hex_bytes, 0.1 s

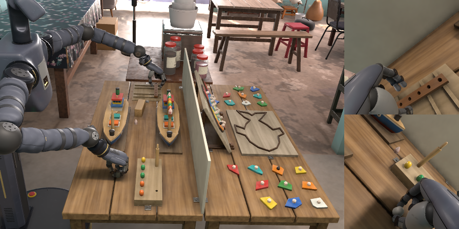R -164 899 1121, 0 100 0, 96 0 29, 5, tips 15 32 124, 17 60 125, 7 44 72, -10 40 63, -21 39 57. L -44 863 1917, 0 100 0, -100 0 -4, 38, tips 15 -20 124, 23 -73 126, 6 -73 126, -10 -40 66, -21 -39 59. Camera 914, 3 48 88, 100 -6 0

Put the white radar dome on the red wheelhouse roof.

7FE80A7AD800800800FFF8008008008008008008008007F4800800800800800800800800800800800800996800800800800800800800800800800800800800800800
